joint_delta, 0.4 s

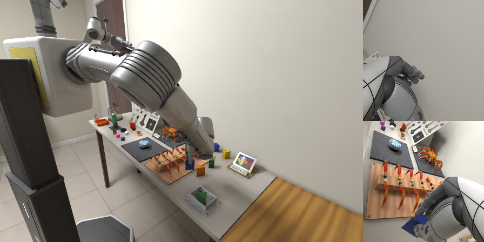R joints -55 81 5 105 -40 27 88, 284 -526 133, 1 4 -100, 80 60 3, 10, tips 16 37 134, 26 63 136, 7 64 135, -11 46 60. L joints 69 53 -19 125 -123 90 -40, 573 70 633, 45 -84 -29, -79 -53 31, 104, tips 9 10 133, 25 -112 135, 6 -113 135, -11 -113 131. Torso joints 859. Base. Camera -318 -827 570, 81 47 -35, 51 -86 2

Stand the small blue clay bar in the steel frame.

R554426456372527541444490t496510497i498493498m500498499r500500500 L499500500500500499500500t500500500 B500500500
